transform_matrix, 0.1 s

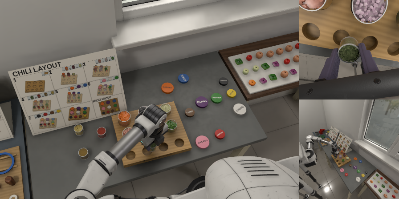R 550 45 92, 0 0 -100, 38 -93 0, 36. Base. Camera 109 241 1165, 50 -20 -84, -33 -94 3
matrix: 0.926 0.377 0.002 0.550 0.377 -0.926 -0.002 0.045 0.001 0.002 -1.000 0.092; gripper: 0.036
base: 0.000 0.000 0.000

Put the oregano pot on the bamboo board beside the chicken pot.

matrix: 0.926 0.378 0.002 0.554 0.378 -0.926 0.004 0.101 0.004 -0.003 -1.000 0.089; gripper: 0.027
